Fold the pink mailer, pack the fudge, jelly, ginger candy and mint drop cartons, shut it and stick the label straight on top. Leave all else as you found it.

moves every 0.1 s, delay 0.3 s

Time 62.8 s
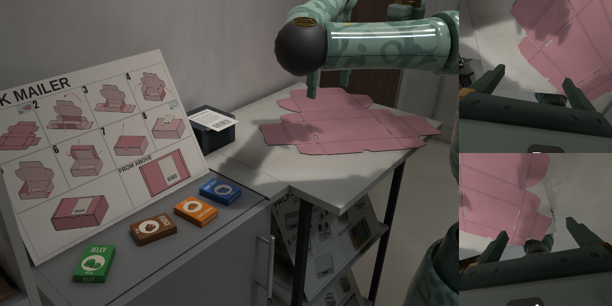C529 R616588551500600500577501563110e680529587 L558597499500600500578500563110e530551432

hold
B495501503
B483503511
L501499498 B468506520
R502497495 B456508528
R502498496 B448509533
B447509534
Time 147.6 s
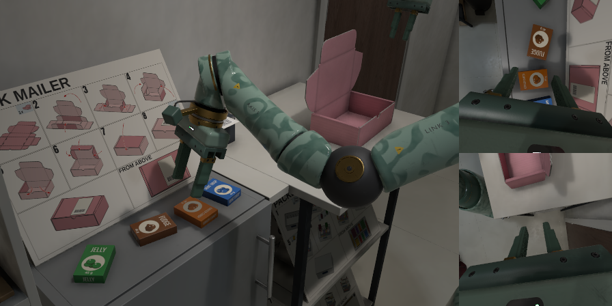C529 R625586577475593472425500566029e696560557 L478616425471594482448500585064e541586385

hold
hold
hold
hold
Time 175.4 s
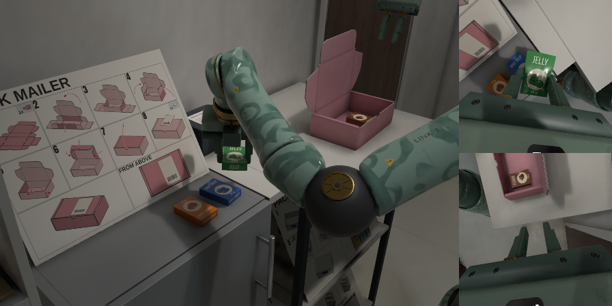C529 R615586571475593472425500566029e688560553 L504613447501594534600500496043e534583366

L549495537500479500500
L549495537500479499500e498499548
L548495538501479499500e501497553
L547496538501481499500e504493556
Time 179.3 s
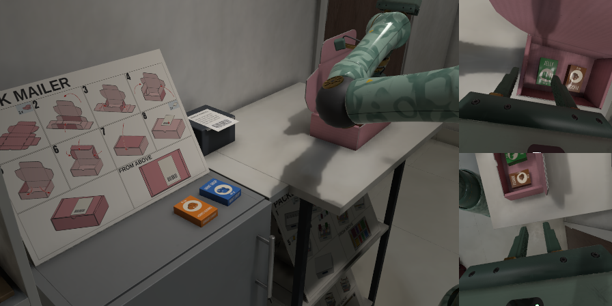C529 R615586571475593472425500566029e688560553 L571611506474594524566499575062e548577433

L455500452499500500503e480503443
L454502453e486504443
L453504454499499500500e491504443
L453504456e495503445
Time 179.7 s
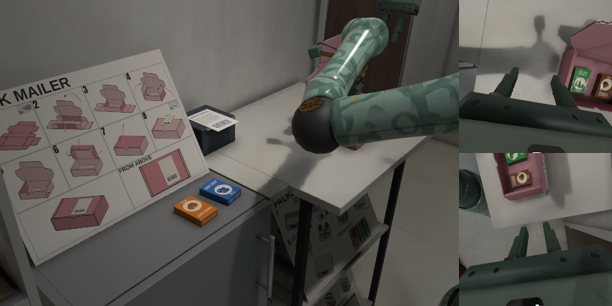C529 R615586571475593472425500566029e688560553 L552610487474594523566499575062e535579411

L453504456
L453504456
L453504456
L453504456
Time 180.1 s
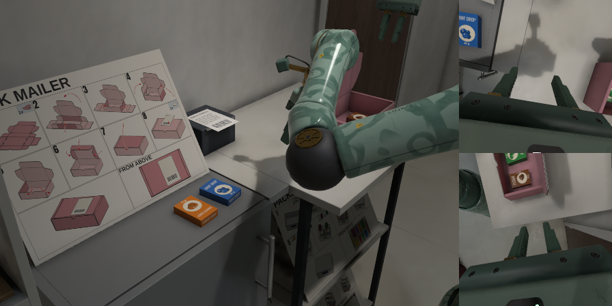C529 R615586571475593472425500566029e688560553 L533612467474594523565499576065e531581387

L453504457
L453503457
L454503457
L453503456e509491474
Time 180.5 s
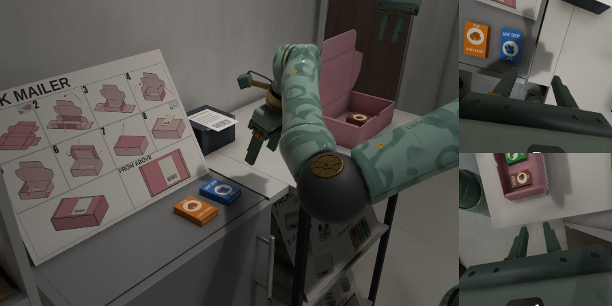C529 R615586571475593472425500566029e688560553 L513614449475594522565500576065e532578366

L457503460500499501500
L475502476
hold
hold
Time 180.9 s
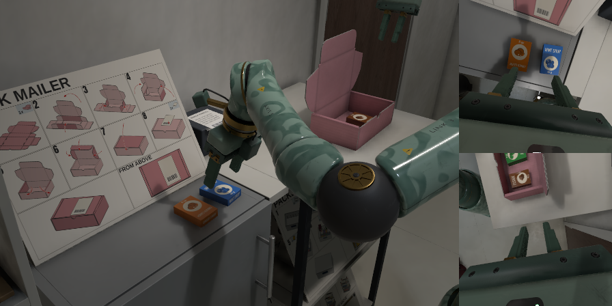C529 R615586571475593472425500566029e688560553 L492615430475594522565500576065e536574352

hold
hold
hold
hold
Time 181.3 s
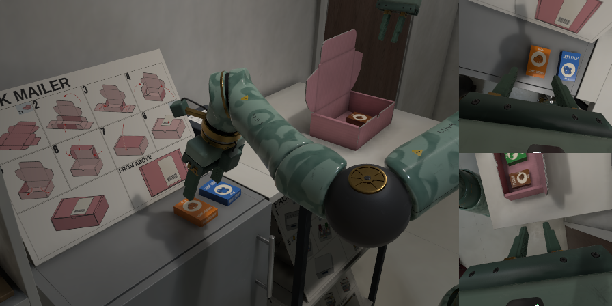C529 R615586571475593472425500566029e688560553 L486616424474594522565500576065e537573350

hold
L498511504
L494522509
L493528511
L493527509500499500500
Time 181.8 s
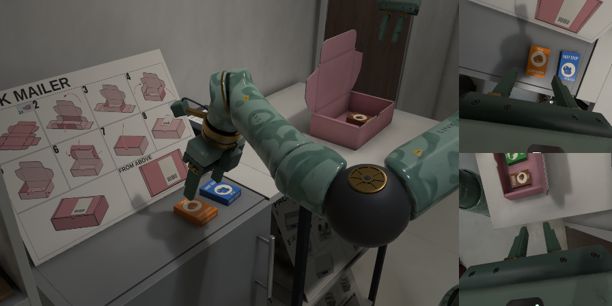C529 R615586571475593472425500566029e688560553 L486616424474594522565500576065e537573350

L495525506
L497521504
L499514502
L500508500
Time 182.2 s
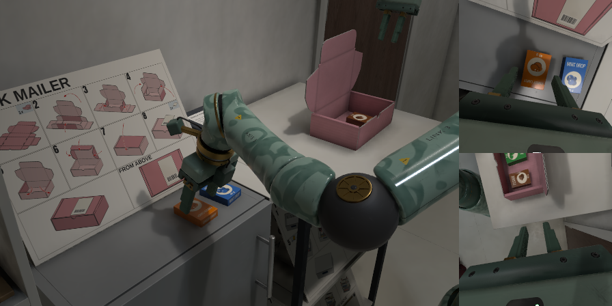C529 R615586571475593472425500566029e688560553 L483628429474594522564500577065e537579355

hold
hold
hold
L500499500500500500478
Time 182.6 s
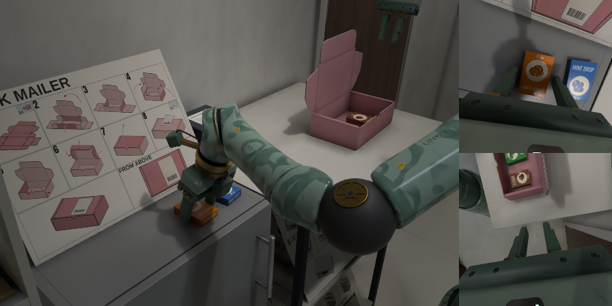C529 R615586571475593472425500566029e688560553 L482634429474594522564500577065e537582357

hold
hold
hold
hold
hold
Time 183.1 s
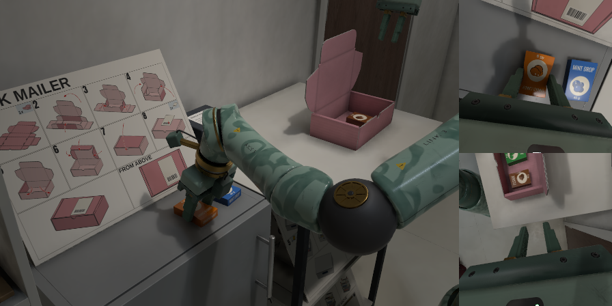C529 R615586571475593472425500566029e688560553 L482633429474594522564500577044e537582357

L502476501
L507454504
L521455515
L535471527
L544483535
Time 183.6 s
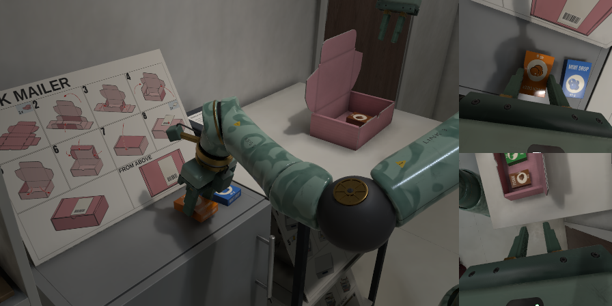C529 R614586571475593472425500566029e688560553 L483630430474594522564500577044e537581357

L547490536500501500500
L548492537
L548492537
L547493537
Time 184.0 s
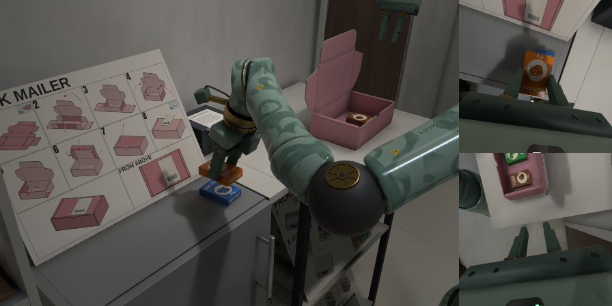C529 R615586571475593472425500566029e688560553 L495616439473594522564500577044e534578360

L547493537500501499500
L548492537
L547492536e499502545
L547493536
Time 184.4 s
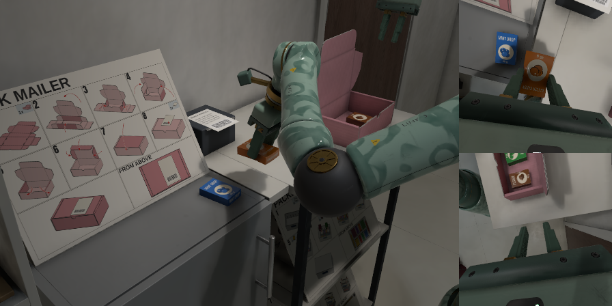C529 R615586571475593472425500566029e688560553 L517613457473594522565501576044e532580373

L547493536
L545494538
L544496540e512495552
L542499542e517498552
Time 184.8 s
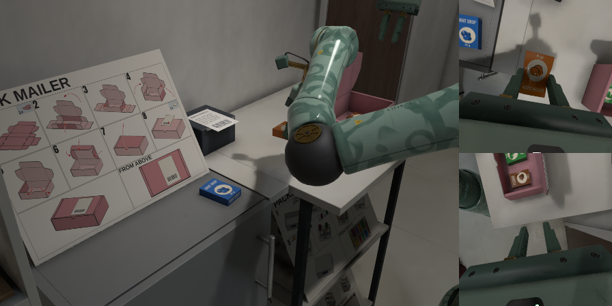C529 R615586571475593472425500566029e688560553 L535610471474594522565500576044e531580392

L541500544e522498551
L540500544501501500500e526498549
L540500544e530498547
L540500544e534498544
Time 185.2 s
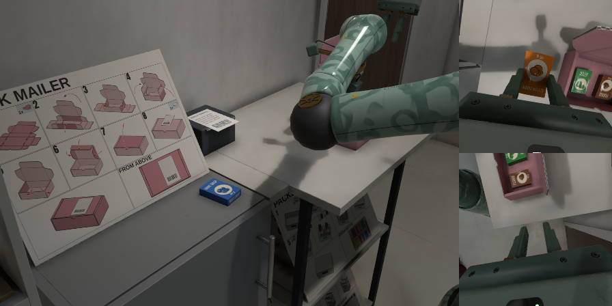C529 R615586571475593472425500566029e688560553 L556609490474594522565501576044e535577414

L540500545e539497542
L540500545e543497540
L539502544
L537508542
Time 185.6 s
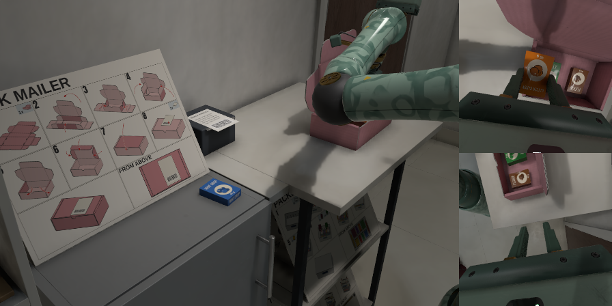C529 R615586571475593472425500566029e688560553 L573609510474594522566501576044e548576435

L534516538
L522534524
L509547511
L501539502
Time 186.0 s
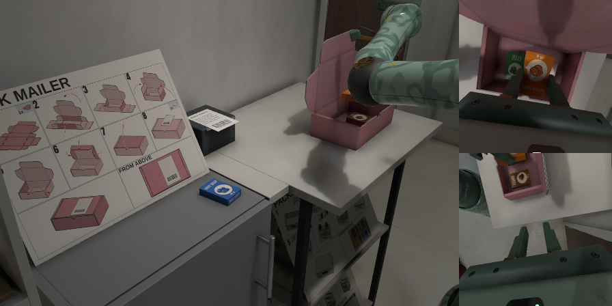C529 R615586571475593472425500566029e688560553 L589612528474594521565501576044e568574451

L499521500
L499508499
hold
hold
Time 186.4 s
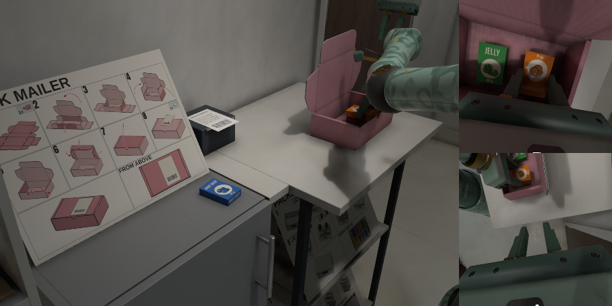C529 R614586571475593472425500566029e688560553 L593627533474594522566501576044e578578454

hold
L499501500500500500518
hold
hold
L500500499
